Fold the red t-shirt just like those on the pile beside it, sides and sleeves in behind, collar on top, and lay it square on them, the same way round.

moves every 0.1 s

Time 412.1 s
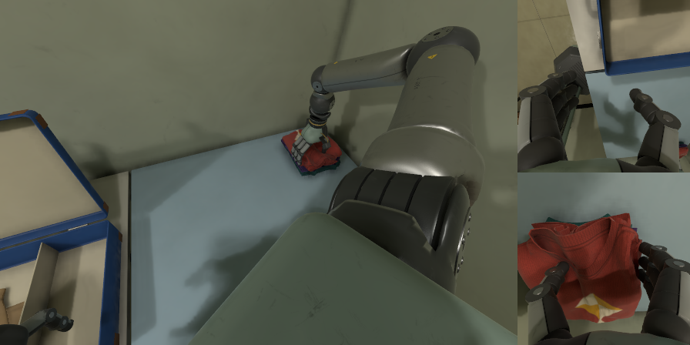C549 R549652407501600500407501464105t500437645i523557646m500560647r477558646e579541351 L412622251507600507482494598079t500550645i523453646m500453646r477453647e375523186 E451549

R503499500i500495500m500496500r500495500
R503499500t500504500i500495500m500495500r500495500
R503499499
Rt500504500m500495500r500497500
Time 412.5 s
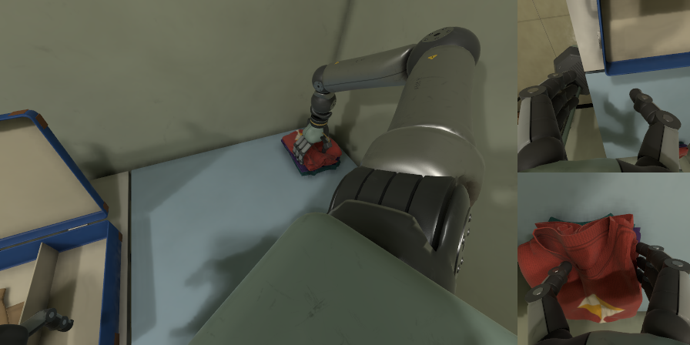C549 R550652407501600501407501464096t500441645i523553646m500555647r477554646e579541350 L412622251507600507482494598079t500550645i523453646m500453646r477453647e375523186 E451549

Rt500504500
Rt500504500
R501499499t500502500i500497500r500498500
Rt500511501i500492501m500494501r500492501
Rt500519500i500488500m500490500r500488500
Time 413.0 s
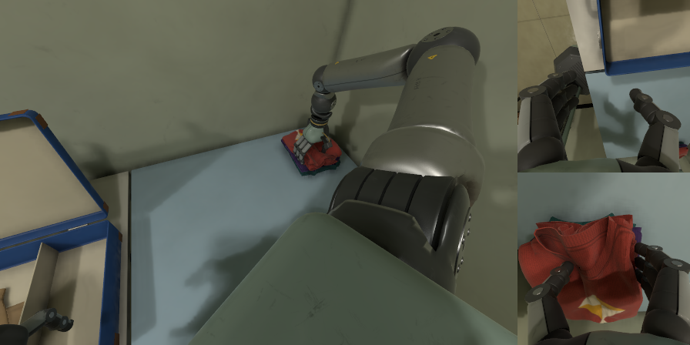C549 R550652407501600500407501464089t500444645i523550646m500552647r477552646e579541350 L412622251507600507482494598079t500550645i523453646m500453646r477453647e375523186 E451549

Rt500516500i500491500r500490500
Rt500509500
Rt500503500i500497500m500497500r500497500
Rt500501500
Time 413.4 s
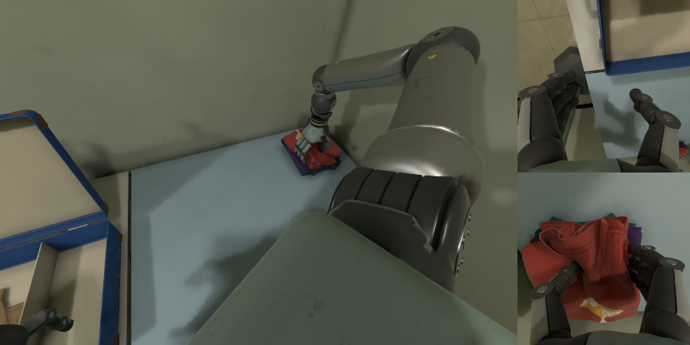C549 R550652408501600501407501464070t500455645i523541646m500543647r477542646e579541350 L412622251507600507482494598079t500550645i523453646m500453646r477453647e375523186 E451549

Rt500501500i500498500m500498500r500497500
Ri500497500m500497500r500496500
Rr500497500
hold
hold
hold
Rt500500499
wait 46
R499498497500500501500t500500501
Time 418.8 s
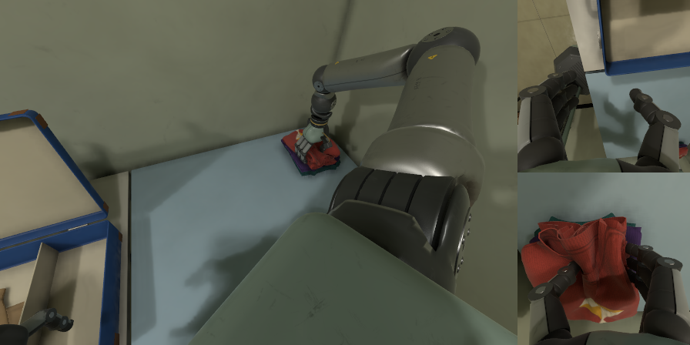C549 R550652408501600500407501464068t500455644i523538646m500541647r477540646e579541350 L412622251507600507482494598079t500550645i523453646m500453646r477453647e375523186 E451549

R497498496i500501500m500500499r500499500
R497499497t500498500i500506500m500504500r500504500
R497499497t500501500i500505500m500503500r500504500
R497498497t500498500i500507500m500506500r500507500
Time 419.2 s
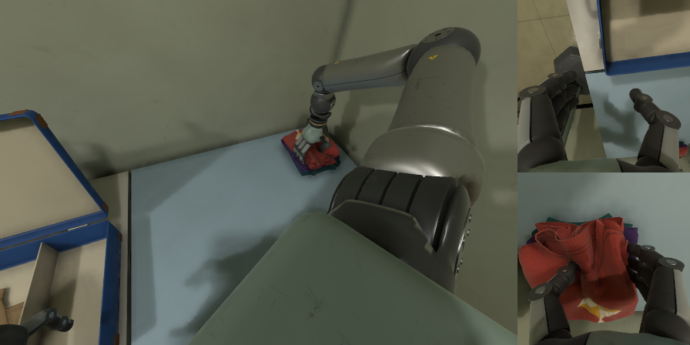C549 R549652407501600500407501464073t500452645i523542646m500543647r477542646e579541350 L412622251507600507482494598079t500550645i523453646m500453646r477453647e375523186 E451549

R497498497t500501500i500503500m500503500r500503500
R499497498t500497500i500506500m500505500r500505500
R500496498t500493500i500508500m500507500r500507500
R500494498t500488500i500510500m500510500r500510500
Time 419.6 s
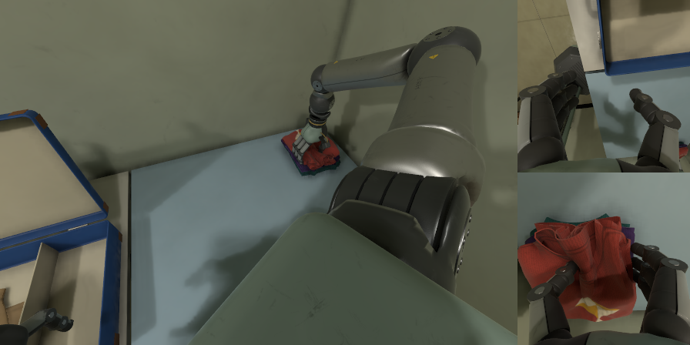C549 R548651406500600500407501464080t500450645i523548647m500548647r477548647e580541350 L412622251507600507482494598079t500550645i523453646m500453646r477453647e375523185 E451549

R500492498t500487500i500511500m500511500r500511500
R501490498t500487500i500511500m500512500r500512500
R501489499t500490500i500512500m500512500r500512500
R501488498t500490500i500510500m500511500r500510500
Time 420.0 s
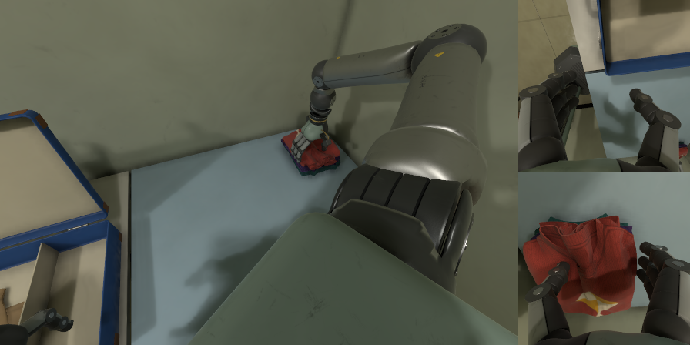C549 R548648407500600500407500464109t500436645i523562647m500562647r477562647e580539349 L412622251507600507482494598079t500550645i523453646m500453646r477453647e375523185 E451549

R501487498t500493500i500509500m500509500r500508500
R501487498501500501500m500505500r500505500
R501487498502500501500t500497500
R501487498503500501500
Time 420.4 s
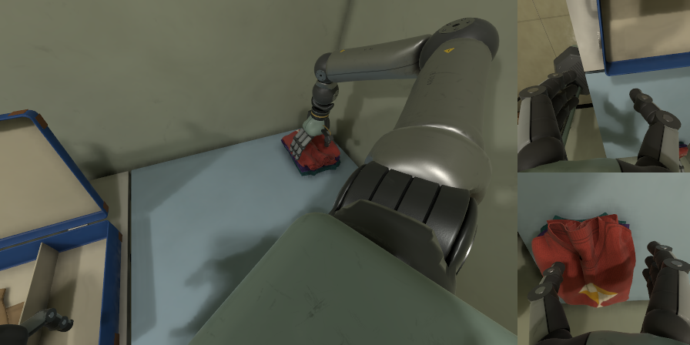C549 R548643407499600502407500464124t500429645i523571647m500571647r477571647e582537348 L412622251507600507482494598079t500550645i523453646m500453646r477453647e375523185 E451549

R501487498504500501500
R501487499504500501500
R502488499503500501500
R502489499503500501500
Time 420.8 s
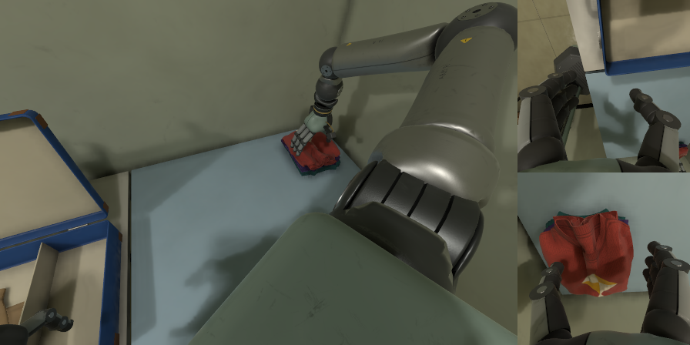C549 R548638407498600507407501464126t500428645i523571647m500571647r477571647e585531345 L412622251507600507482494598079t500550645i523453646m500453646r477453647e375523186 E451549

R502489499503500501500
R501490499502500501500
R501492499502500501500
R501494499
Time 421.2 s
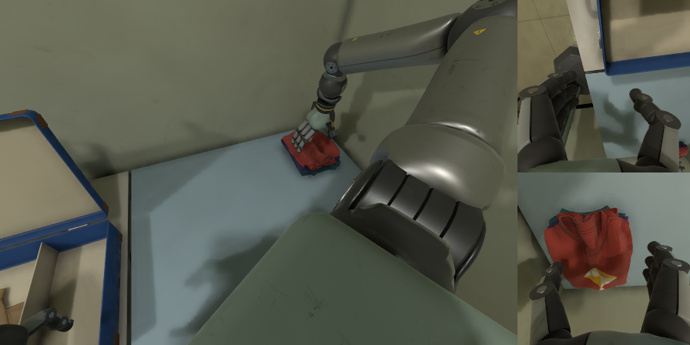C549 R549634407496599511407501464126t500427645i523571647m500571647r477571647e586527342 L412622251507600507482494598079t500550645i523453646m500453646r477453647e375523186 E451549

hold
hold
hold
R501500498500501500500t500503500i500497500m500497500r500498500
R503500497t500505502i500498501m500498501r500498501
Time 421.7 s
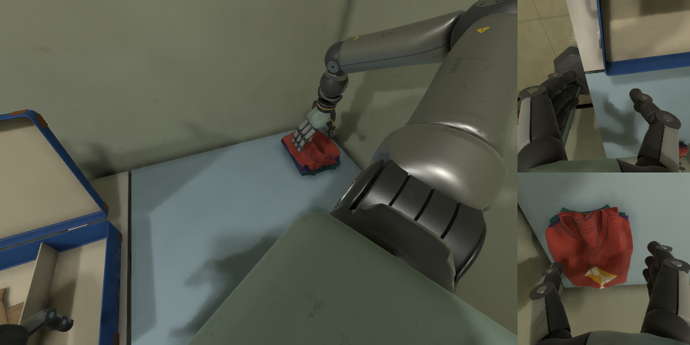C549 R549634407496599511407500464124t500428645i523570647m500570647r477570647e586527342 L412622251507600507482494598079t500550645i523453646m500453646r477453647e375523186 E451549

R504501497t500501500i500499500m500499500r500499500
R505501497499501500500t500503500i500497500m500497500r500497500
R505501497r500496499
R505501497499501501500t500504499i500495499m500496499r500495499
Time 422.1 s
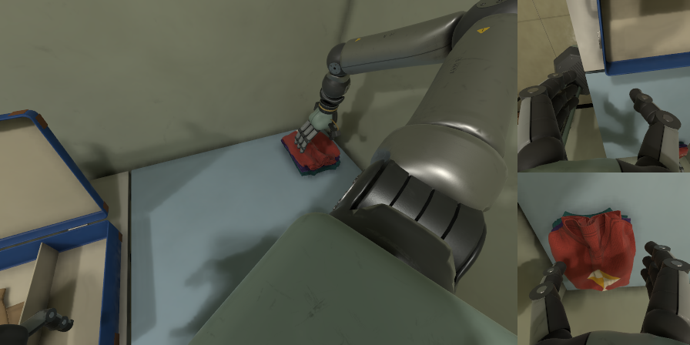C549 R551635407496599510406500465117t500432646i523566647m500567647r477567647e586527342 L412622251507600507482494598079t500550645i523453646m500453646r477453647e375523186 E451549

R505501497499501501500t500506499m500494499r500496499
R505501497499501500500t500509500i500495500r500495500
R506501497t500509500i500495500m500495500r500494500
R506501497499501500500t500508500i500493500m500494500r500493500
